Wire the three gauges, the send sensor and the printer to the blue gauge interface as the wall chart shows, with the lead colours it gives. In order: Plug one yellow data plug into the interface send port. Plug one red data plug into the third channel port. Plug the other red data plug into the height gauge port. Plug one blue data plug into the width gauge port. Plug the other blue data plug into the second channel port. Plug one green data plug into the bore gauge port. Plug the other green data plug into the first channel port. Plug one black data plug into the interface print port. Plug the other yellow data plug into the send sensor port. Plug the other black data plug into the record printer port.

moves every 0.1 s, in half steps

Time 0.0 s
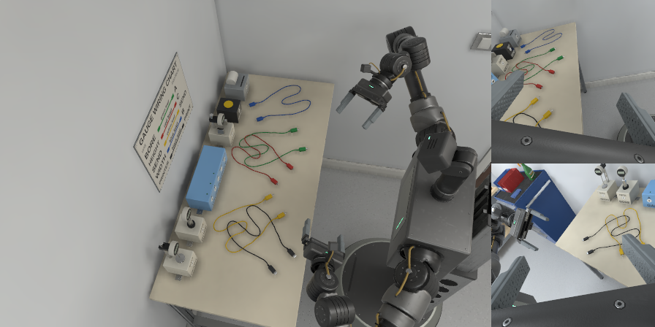C557 R562758450433544440447529580110e623764540 L536800375516536592585542469110e537811259

hold
R500496500 L500496500
R500488500e500488500 L500488500e500488500
R500476500e500476500 L500476500e500476500
R500464500e500462500 L500464500e501462498
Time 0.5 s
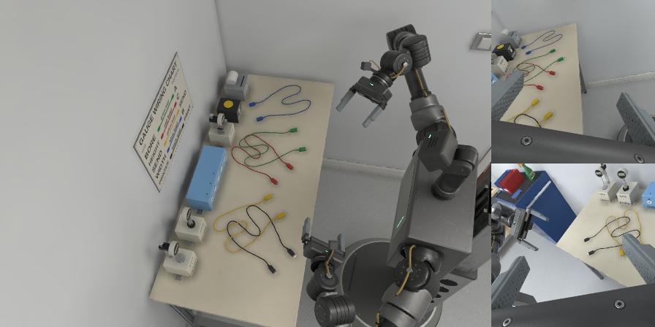C557 R561754450433544440447529580110e623762540 L536797375516536592585542469110e537808259

R503454499e500454500 L502452501e499454502
R502444501e499448497 L502442501e496448503
R500444500e499448497 L500444500e495450504
R500448500e498452499 L500450500e499454502
R500454500e500454500 L500454500e500456500
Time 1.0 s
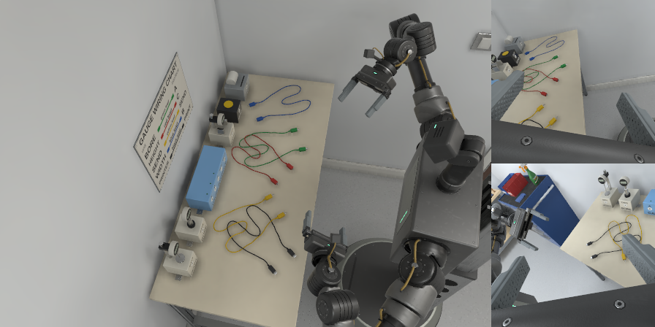C557 R562742450433544440447529580110e622750539 L536784375516536592585542469110e536797260

R500454500e500454500 L500454500e500454500
R500452500e500452500 L500452500e500454500
R500452500e500452500 L500452500e500452500
R500450500e500452500 L500452500e500452500
R500452500e500454500 L500454500e500454500
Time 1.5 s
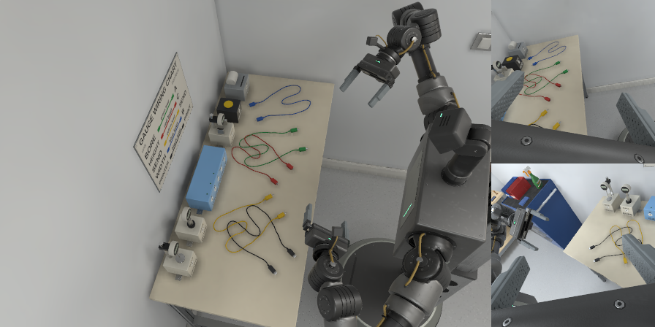C557 R561730450433544440447529580110e622738539 L536773375516536592585542469110e536785260

R500456500e500456500 L500456500e501456498
R500458500e500456500 L500456500e501456498
R500456500e500456500 L500454500e500456500
R502456501e500456500 L502456501e500456500
R502456501e500456500 L502456501e500456500
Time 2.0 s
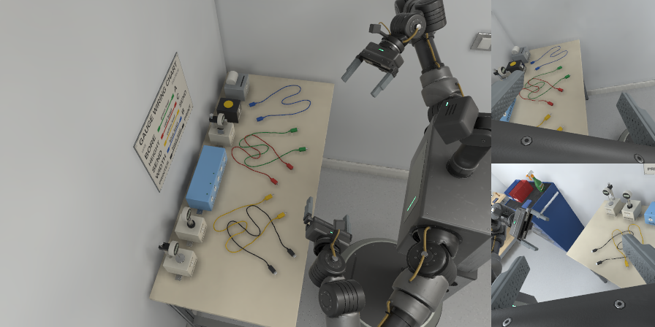C557 R562719450433544440447529580110e622727539 L536762375516536592585542469110e536774260

R500456500e500454500 L501456498e501456498
R500456500e502454501 L501456498e503454499
R501462498e503458504 L500464500e506456497
R501474498e503470504 L500476500e505466496
R500488500 L500488500e504482497
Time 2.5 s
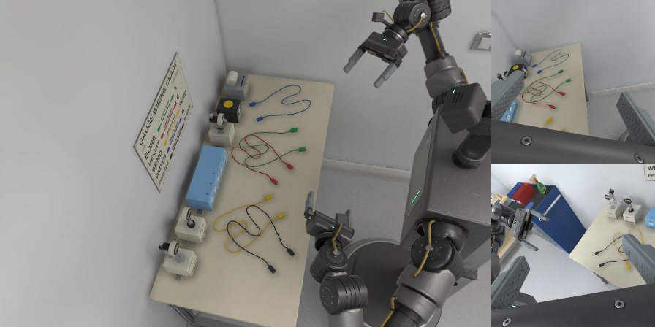C557 R562711450433544440447529580110e623717540 L536754375516536592585542469110e537764259

hold
hold
hold
hold
hold
B500500496
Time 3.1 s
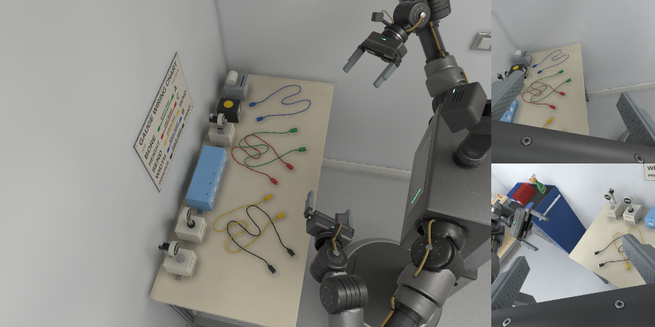C557 R561711450433544440447529580110e623717540 L536753375516536592585542469110e537763259

B500500484
B500500470
R503500504 B500500466
L502498505 B500500475
B503500490
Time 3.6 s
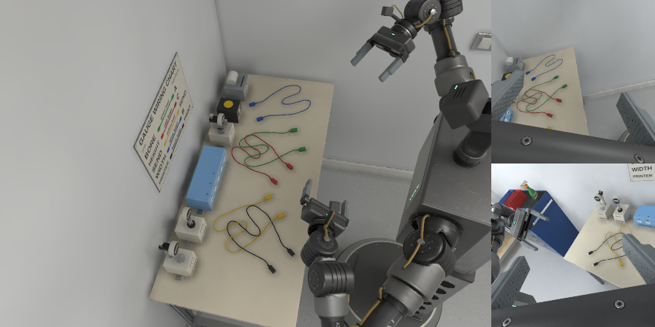C557 R568711457428544446454529584110e636717541 L535753384523537590582542461110e526763268

R498498495 B513500499
B527500502
L489504499 B542500501
B552500501
B559500501
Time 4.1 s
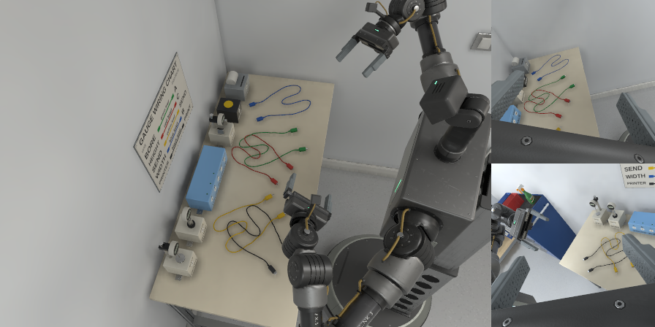C557 R553710462428544446455529584110e621716548 L521753390523536590582543462110e512763275

B559500500
B555500500
B547500500
B535500500
B520500500
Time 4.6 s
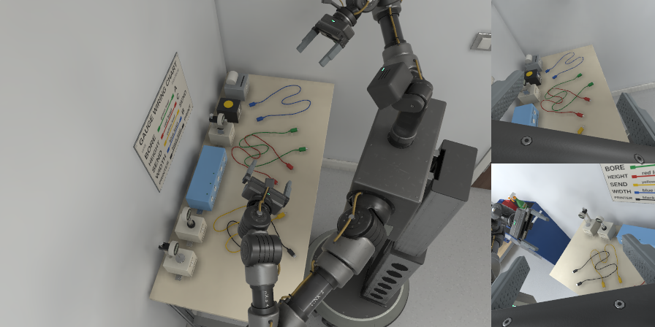C557 R527711474428544446455529584110e597716559 L495754402524536590582542461110e487763286

B507500503
B500500513
B499500528
B500500544
R490502497 L493502496 B500500556
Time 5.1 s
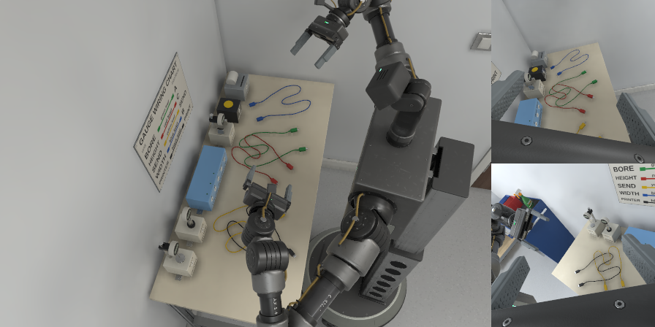C557 R523710470432544441448529581110e584716559 L496753395517537592584543468110e495763279

R488502498 L490502497 B500500565
B500500571
B500500572
B500500570
B500500565
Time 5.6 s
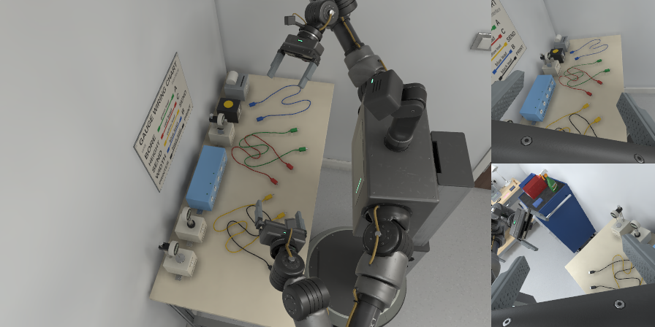C557 R508710449450544426430529565110e546716551 L501753370493536593590543490110e530763258

B500500557
B500500543
B500500529
R503500504 B500500514
R503500506 L502498505
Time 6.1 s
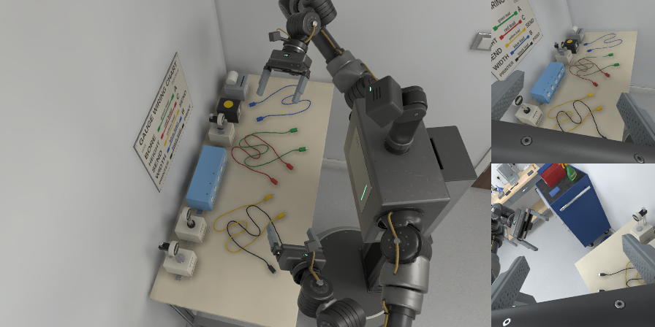C557 R502710435461544419421529554110e525716542 L507753357480536591590542503110e552763250

R502500505
L498500504
hold
hold
hold
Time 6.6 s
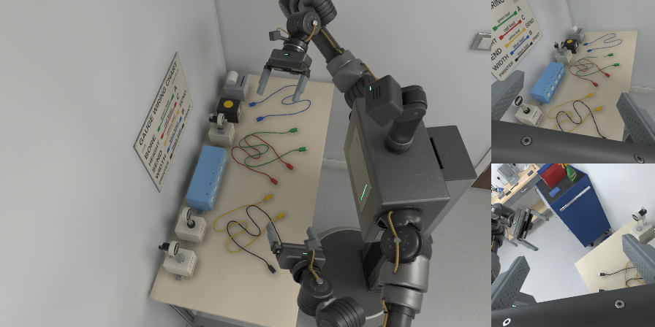C557 R502711436461544419421529554110e526716543 L507753358480536591591542503110e551763250

hold
hold
hold
hold
hold
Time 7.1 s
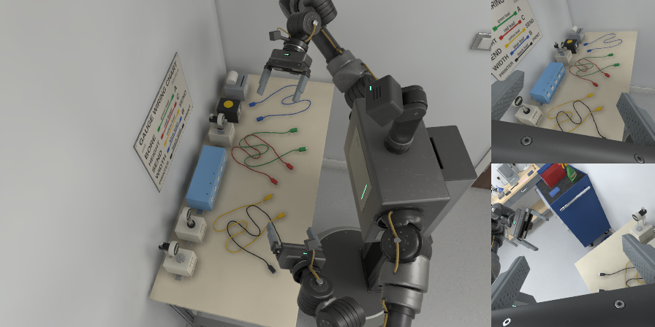C557 R503711436461544419421529554110e526716543 L507753358480536591591542503110e551763250

R499502497499500497500
R495506497499502493500
R486516493499506481500
R475526487496510469500
R466540480495516457500e474500482
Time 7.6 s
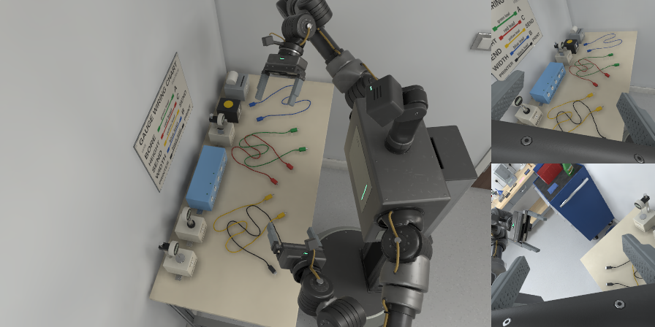C557 R499714435464548420429542557110e523717541 L507753358480536591590542503110e551763250

R459552474494522447500e469502477
R455566470494526438500e462504469
R451580468497532428500e452508462
R446594465499540420500e446510456
R446610465503548413500e443514450
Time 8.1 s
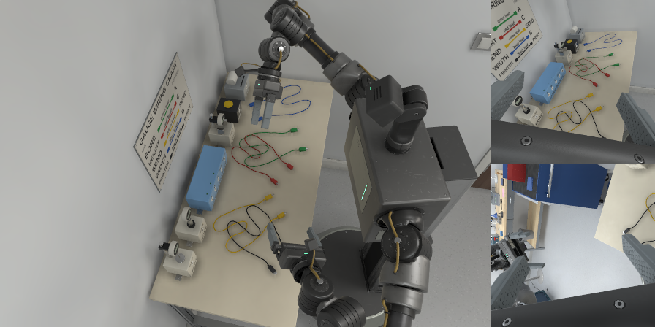C557 R488733427477564427481571568110e513718533 L507753358480536591590542503110e551763250

R448626466506554411500e442520447
R453642469512560409500e442524443
R460658472516566409500e440532437
R468668479524572411500e442534434
R478678486531578415500e444538430
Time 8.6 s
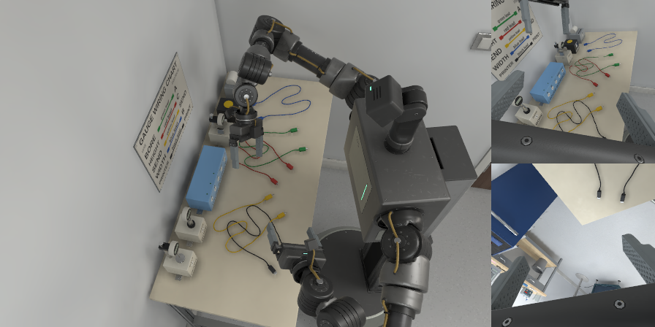C557 R477770420499583444567542561110e498725518 L507753358480536591590542503110e551763250

R489682494537582420500e448542427
R502684505543584426500e451550429
R512680515549584433500e456554429
R520674526552582444500e463552429
R527664535556580453500e468552427
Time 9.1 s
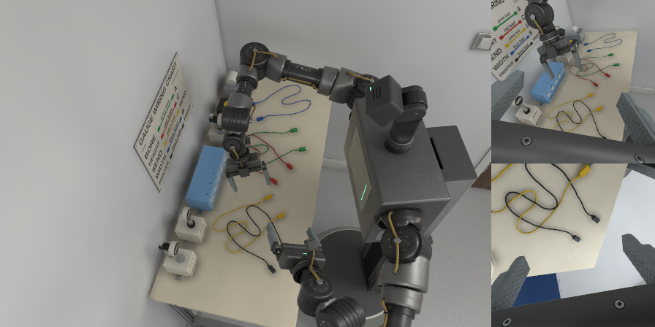C557 R479811421519593469598482508110e487737501 L507753358480536591591542503110e551763250

R531654544559576461500e473552431
R533640549559572470500e479550433
R534626552559566479500e482552439
R533610553555560486500e490550445
R529594552549552492500e489544451
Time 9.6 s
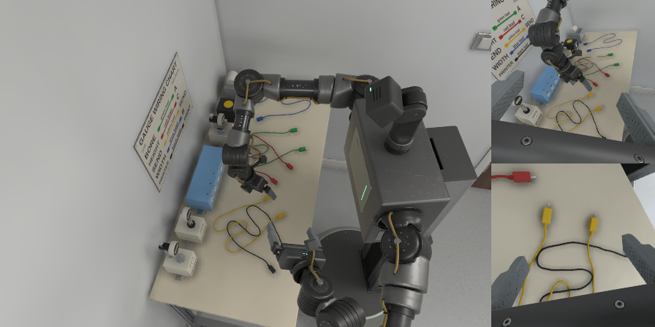C557 R487845433534594499576472441110e482750485 L507754358480536591591542503110e551764250

R525576547545544496500e495534454
R524566544541538499500e495534457
R518550539535530502500e496528464
R514540530526524502500e498524474
R509528523519516503500e500514482
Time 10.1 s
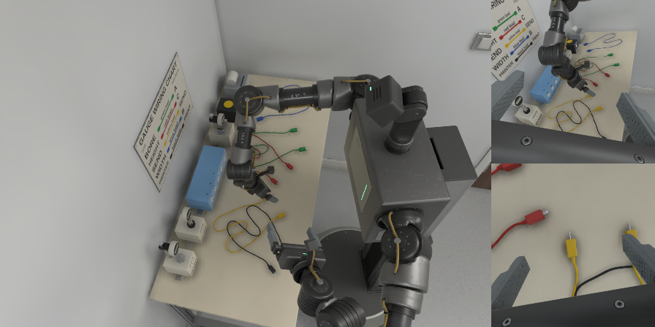C557 R492861444538591519551496414110e481758476 L507753357480536591591542503110e551763250

R506516514511510501500
hold
R502500501502500501500
hold
hold
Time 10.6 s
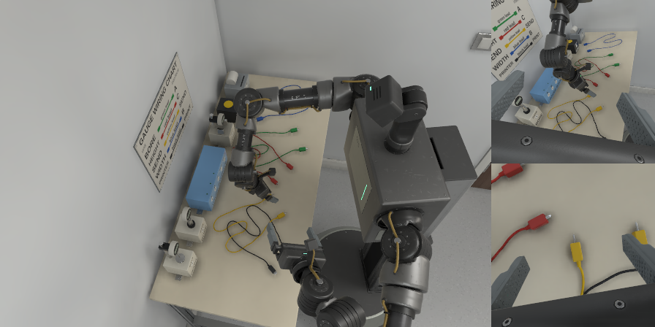C557 R492862445537590521549500413110e481759474 L507753358480536591591542503110e551763250

hold
R497508501500502500460
R497514501500502500460
R498518499500502500460
R498518499500502500460
R496520498500502500460
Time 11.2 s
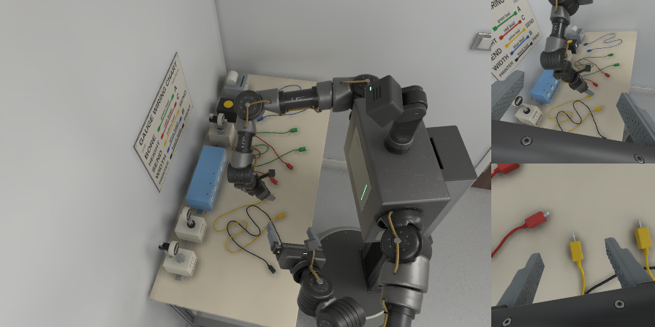C557 R492865445538590521548500412073e481762474 L507753358480536591591542503110e551763250

R498522499500502500464
R498534499
R500548500
R500550500
R500540500
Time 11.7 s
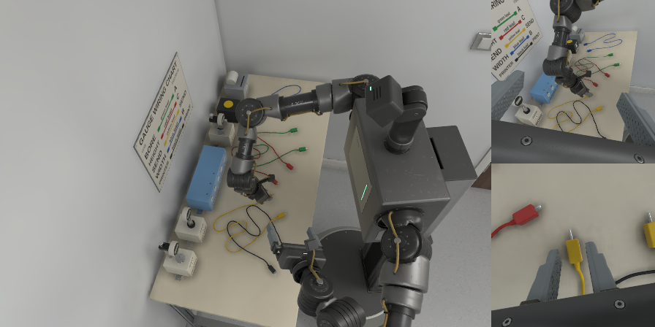C557 R492873445538590521547500412030e482769471 L507753358480536591591542503110e551763250

R500526500e508526502
R500514500e506522505
hold
R500502500
hold
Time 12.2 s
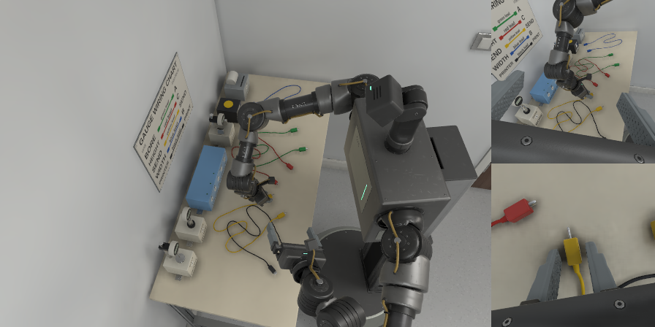C557 R491878445538590521547500412030e483773471 L507753358480536591590542503110e551763250

R500500500500500500470
hold
hold
hold
hold
hold
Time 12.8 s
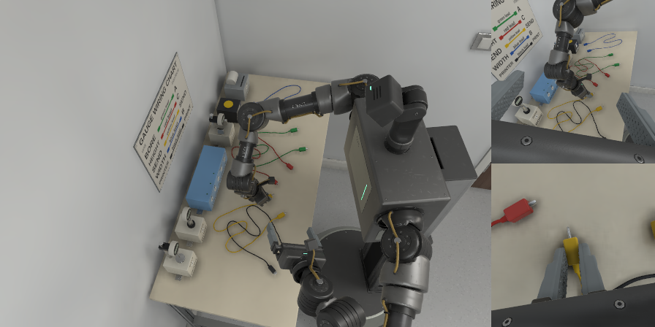C557 R491878445538590521547500412015e483773471 L507753358480536591591542503110e551763250

R502478501
R502456501499498502500
R500440500495492506500
R500440500487482511500
R499448502482470518500
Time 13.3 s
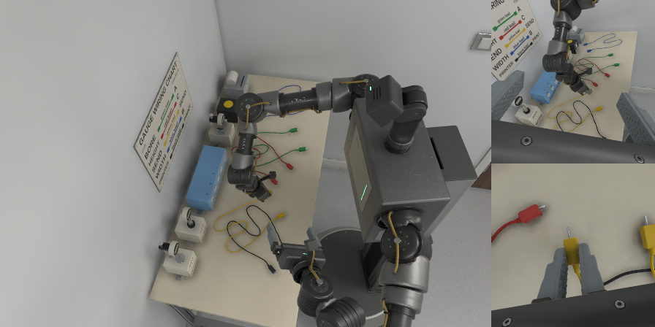C557 R491870445535592520550500414015e482765477 L507753358480536591591542503110e551763250

R498456504479460523500
R494464508479456527500e502452548
R487466511481454528500e504452545
R483468516482452529500
R479468518487452529500
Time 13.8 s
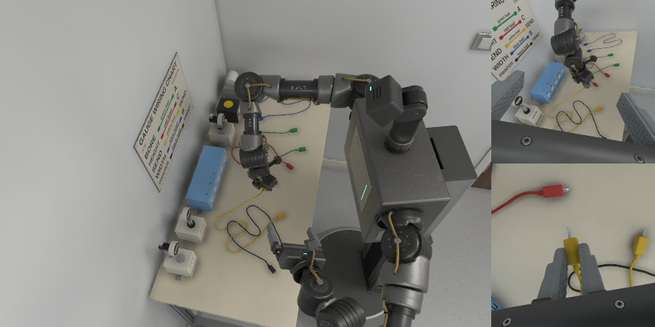C557 R489859447506599510580502440015e482754489 L507753358480536591591542503110e551763250

R478472520490452528500
R475474523494450529500
R471478525499448529500
R470480527502448526500
R470484527505448525500e517506550
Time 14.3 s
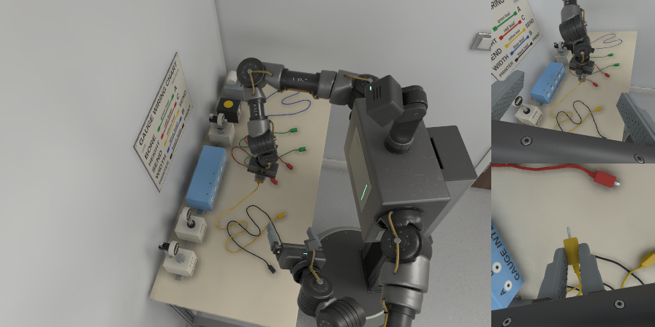C557 R483853452481598503595519474015e485749499 L507753358480536591591542503110e551763250

R467488528507450522500e519514555
R469492529509452521500
R469496529513454518500
R471498525514456516500
R471502525516458513500
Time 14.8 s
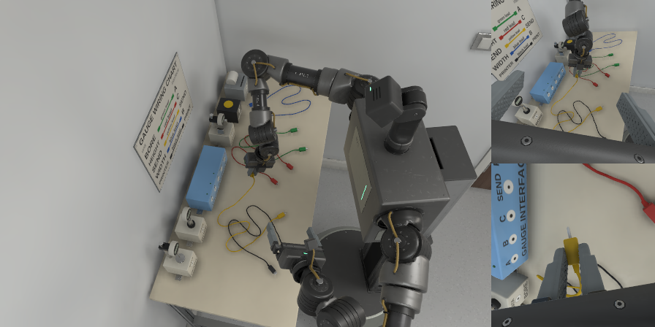C557 R476851458464593499592535515015e489751510 L507753358480536591591542503110e551764250

R471506525517458511500
R472508524518460509500
R472510524519460508500e519526537
R474514525521460507500e518528530
R475518525522460505500e516522522
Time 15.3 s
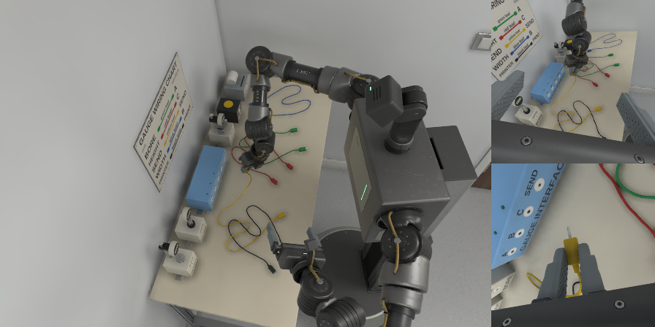C557 R468853465457590500576537554015e494755518 L507753358480536591590542503110e551763250

R475520523524458506500e508512511
R475522521526458502500e500506504
R474526520527456501500e503516506
R474528520529456497500e504524502
R473530522532454494500
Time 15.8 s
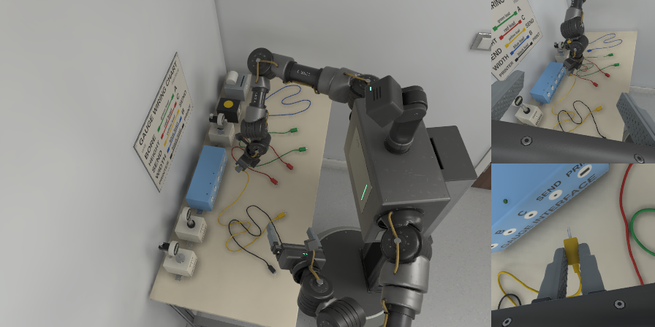C557 R462859470455589504550522584015e495759519 L507753357480536591591542503110e551763250

R473532517533454493500
R473532513531456492500e486514470
R476530508522470493500e495526484
R479524505511486497500e501528494
R489516503
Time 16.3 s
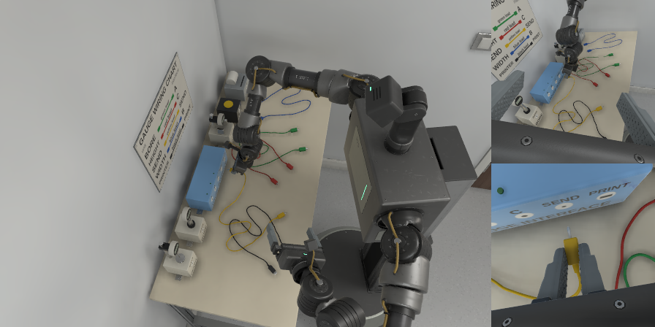C557 R456866473458590510525501597015e493764515 L507753357480536591591542503110e551763250

hold
hold
hold
hold
hold
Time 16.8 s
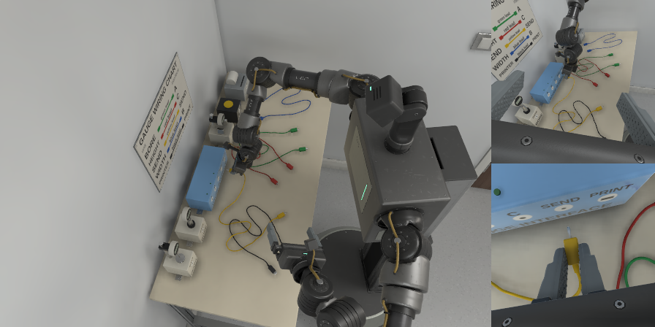C557 R455867473458590510524500597015e493765515 L507753357480536591591542503110e551763250

hold
R496500503
R492500503
R487500502
R487498502
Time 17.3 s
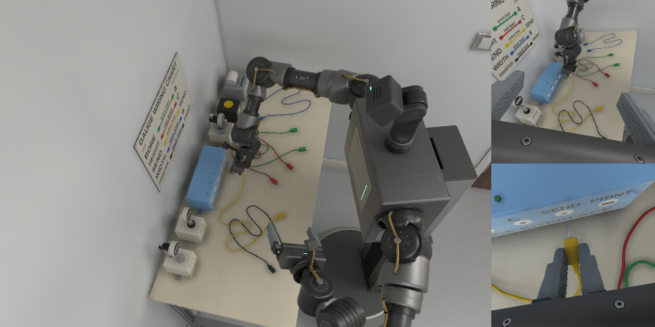C557 R453867474458590510524500597015e493765515 L507753358480536591591542503110e551763250

R487498502500498500500
R487500502
R487500504
R487500502
R487500502
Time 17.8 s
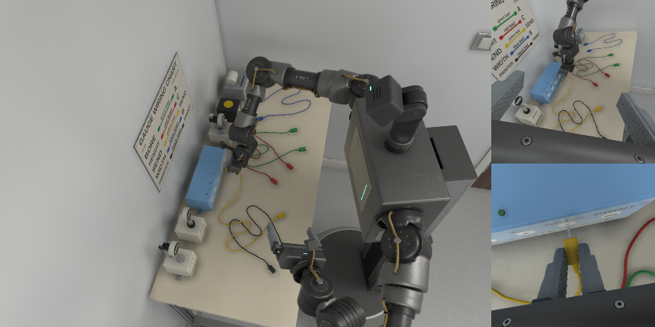C557 R450867474458590510523500597015e493765515 L507753358480536591591542503110e551763250

R487500502
R489500503
R484500505
R481500506
R476502508
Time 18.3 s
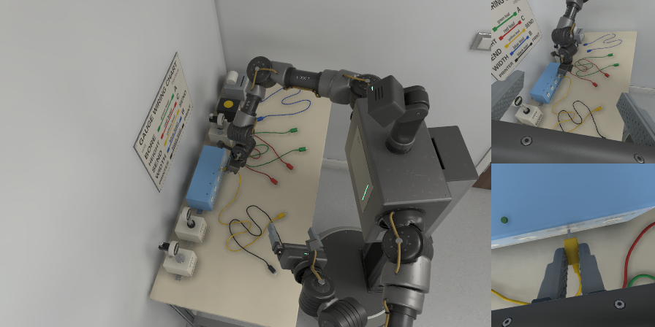C557 R448867475459591510523500597015e493764515 L507753357480536591590543503110e551763250

R476504508
R481502506
R478502507
R473502508
R471502508
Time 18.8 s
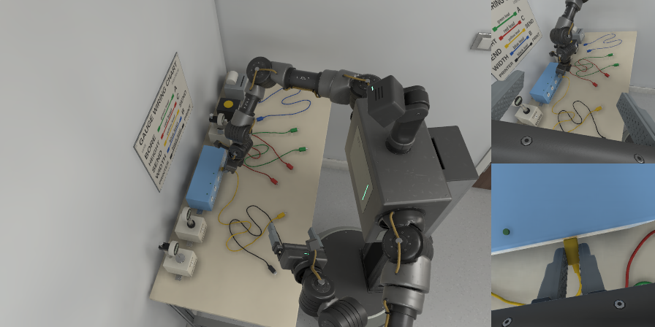C557 R446867475460591510523500597015e493765514 L508753357480536591590543503110e551763250

R497504501500500500500
R496502503501500503500
hold
R495502502
hold
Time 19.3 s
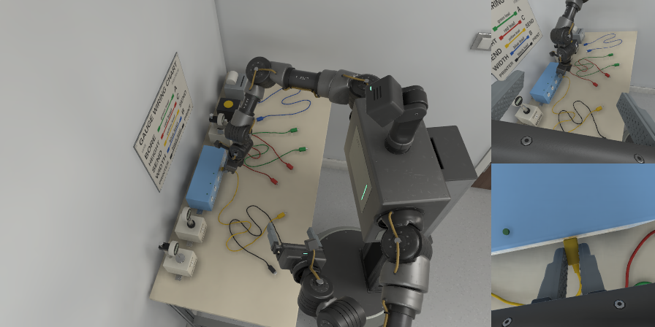C557 R446867475459591510523500597015e493765515 L507753358480536591590542503110e551763250

hold
R497502501501502503500
R502502501
R503502499
hold
hold
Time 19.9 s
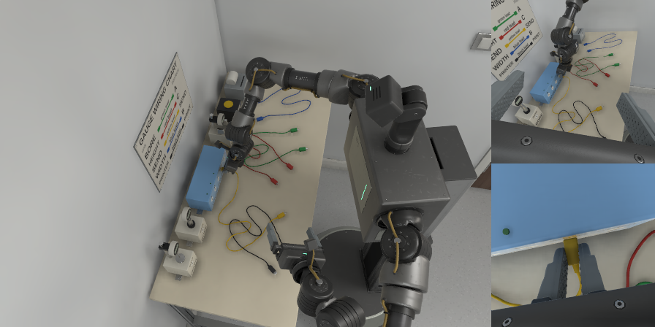C557 R446867475458590511524500597015e493765514 L507753358480536591591542503110e551763250

R503502499500500500515
hold
hold
hold
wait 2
R504488500
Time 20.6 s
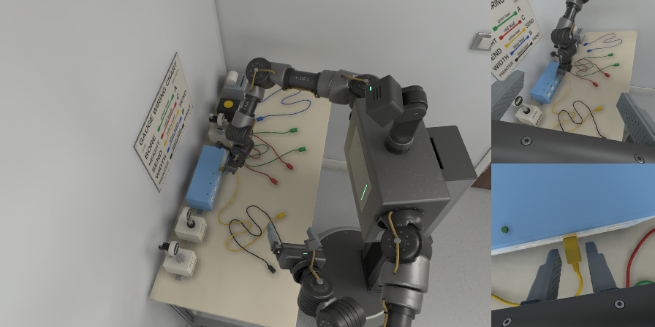C557 R446867475458590511524500597030e493765514 L507753358480536591591542503110e551763250

R513468498
R522452496503492499500
R526442493509480500500
R531446492513466500500
R536454492519456499500
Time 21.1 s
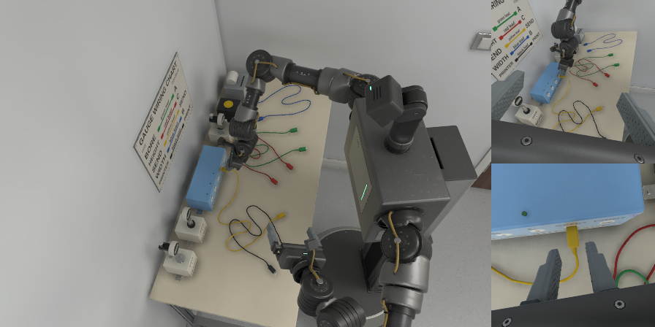C557 R452856474456589510512495599030e493758517 L507753358480536591590542503110e551763250

R542468493522448498500e501464507
R546480490522446496500
R551488488521444495500
R555492486518444491500
R556496489516444490500e517508524
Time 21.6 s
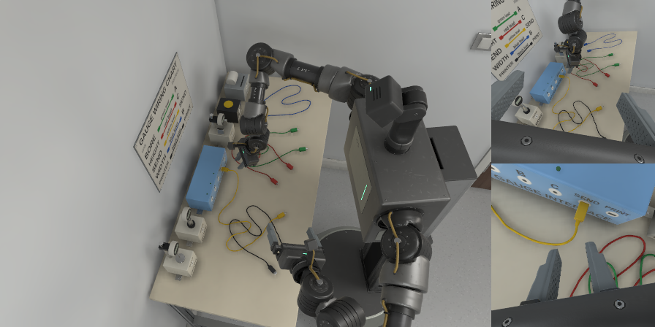C557 R463851471456590505467478592030e494752519 L507753357480536591591542503110e551764250

R554496488515444490500e517510527
R553500489513442489500
R551500488510442489500
R551500488508444489500
R552500487505444487500
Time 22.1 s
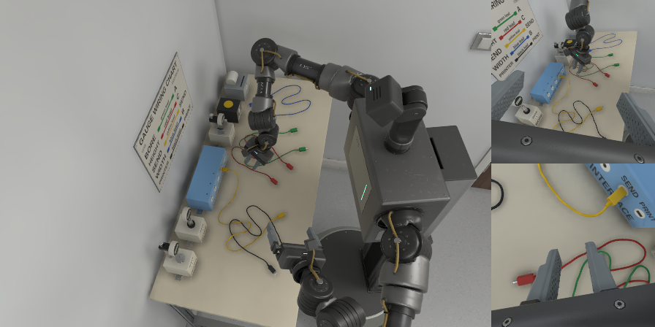C557 R476851469464593495427475563030e499753526 L507753358480536591591542503110e551763250

R549502488503444486500
R549504489498446486500
R548506491497448485500
R545506492492448485500
R543508491490448485500e527502530
